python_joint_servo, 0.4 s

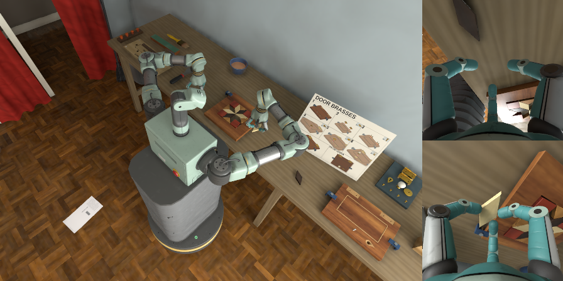R joints 91 28 -84 104 -128 118 129, 478 -98 886, 0 0 -100, 4 100 0, 28, tips 0 -29 134, 15 10 131, -16 11 132. L joints 90 64 -83 117 -126 118 25, 422 325 884, 0 -1 -100, 98 19 0, 58, tips 0 37 139, 32 -19 139, -32 -19 139. Torso joints 262. Base. Camera -337 -496 1995, 42 38 -83, 71 -70 4
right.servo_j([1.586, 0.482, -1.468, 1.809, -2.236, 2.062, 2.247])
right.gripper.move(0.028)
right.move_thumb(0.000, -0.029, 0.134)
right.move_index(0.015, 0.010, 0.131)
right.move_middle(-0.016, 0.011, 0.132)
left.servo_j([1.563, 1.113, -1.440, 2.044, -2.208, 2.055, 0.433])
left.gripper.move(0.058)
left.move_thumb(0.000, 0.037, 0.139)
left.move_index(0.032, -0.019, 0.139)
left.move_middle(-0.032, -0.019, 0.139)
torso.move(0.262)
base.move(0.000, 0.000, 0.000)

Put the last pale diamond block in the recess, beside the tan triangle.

right.servo_j([1.585, 0.202, -1.490, 1.704, -2.226, 2.026, 2.177])
right.gripper.move(0.013)
right.move_thumb(0.000, -0.020, 0.128)
right.move_index(0.013, 0.004, 0.129)
right.move_middle(-0.015, 0.003, 0.129)
left.servo_j([1.549, 1.267, -1.476, 2.009, -2.214, 2.003, 0.218])
